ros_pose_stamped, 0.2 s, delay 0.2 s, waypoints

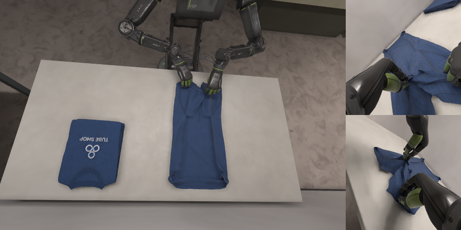R 466 -53 818, 18 12 -98, 81 54 22, 5, tips 15 37 124, 21 59 125, 4 56 125, -13 57 122, -28 59 110. L 550 60 877, 16 -3 -99, -96 21 -16, 0, tips 15 -36 126, 19 -51 126, 4 -52 127, -13 -47 121, -27 -49 109. Base. Camera 987 -235 1740, -31 9 -95, 0 100 10
right_pose: {position: {x: 0.4660, y: -0.0527, z: 0.8182}, orientation: {x: 0.471, y: 0.876, z: 0.097, w: 0.049}}
right_gripper: {position: 0.0054}
right_thumb: {thumb_x: 0.0151, thumb_y: 0.0372, thumb_z: 0.1241}
right_index: {index_x: 0.0210, index_y: 0.0593, index_z: 0.1250}
right_middle: {middle_x: 0.0038, middle_y: 0.0558, middle_z: 0.1252}
right_ring: {ring_x: -0.0128, ring_y: 0.0568, ring_z: 0.1219}
right_little: {little_x: -0.0280, little_y: 0.0592, little_z: 0.1096}
left_pose: {position: {x: 0.5501, y: 0.0599, z: 0.8769}, orientation: {x: -0.624, y: 0.777, z: -0.062, w: 0.052}}
left_gripper: {position: 0.0004}
left_thumb: {thumb_x: 0.0146, thumb_y: -0.0359, thumb_z: 0.1255}
left_index: {index_x: 0.0195, index_y: -0.0507, index_z: 0.1256}
left_middle: {middle_x: 0.0041, middle_y: -0.0519, middle_z: 0.1268}
left_ring: {ring_x: -0.0127, ring_y: -0.0473, ring_z: 0.1212}
left_little: {little_x: -0.0272, little_y: -0.0491, little_z: 0.1091}
base: {forward: 0.0000, left: 0.0000, turn_left: 0.000}

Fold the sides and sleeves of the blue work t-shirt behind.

right_pose: {position: {x: 0.4660, y: -0.0527, z: 0.8142}, orientation: {x: 0.475, y: 0.873, z: 0.097, w: 0.050}}
right_gripper: {position: 0.0000}
right_thumb: {thumb_x: 0.0168, thumb_y: 0.0506, thumb_z: 0.1197}
right_index: {index_x: 0.0210, index_y: 0.0529, index_z: 0.1235}
right_middle: {middle_x: 0.0038, middle_y: 0.0520, middle_z: 0.1240}
right_ring: {ring_x: -0.0128, ring_y: 0.0522, ring_z: 0.1219}
right_little: {little_x: -0.0270, little_y: 0.0542, little_z: 0.1096}
left_pose: {position: {x: 0.5500, y: 0.0601, z: 0.8768}, orientation: {x: -0.624, y: 0.777, z: -0.062, w: 0.053}}
left_gripper: {position: 0.0000}
left_thumb: {thumb_x: 0.0174, thumb_y: -0.0577, thumb_z: 0.1175}
left_index: {index_x: 0.0194, index_y: -0.0383, index_z: 0.1212}
left_middle: {middle_x: 0.0048, middle_y: -0.0447, middle_z: 0.1231}
left_ring: {ring_x: -0.0127, ring_y: -0.0471, ring_z: 0.1211}
left_little: {little_x: -0.0270, little_y: -0.0496, little_z: 0.1090}
base: {forward: 0.0005, left: 0.0000, turn_left: 0.000}
